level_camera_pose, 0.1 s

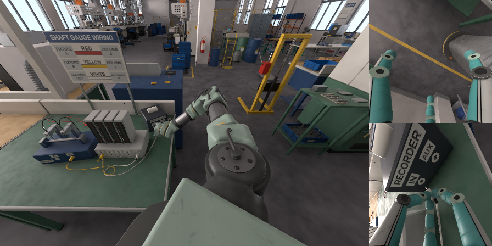R -188 600 633, -43 63 64, 35 78 -52, 5, tips 0 -7 144, 11 4 146, -12 5 146. L -501 293 -205, 0 100 0, 50 0 87, 142, tips 0 82 147, 71 -41 147, -71 -41 147. Base. Head -60 40. Camera 653, 0 64 77, 100 0 0
R453650408457563564535578448005t500500500i500500500m500500500 L375573199500600500550500587142t500500500i500500500m500500500 B500500500 E500500

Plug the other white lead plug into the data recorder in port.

R453650408456563564536578448000i494499497m506499497
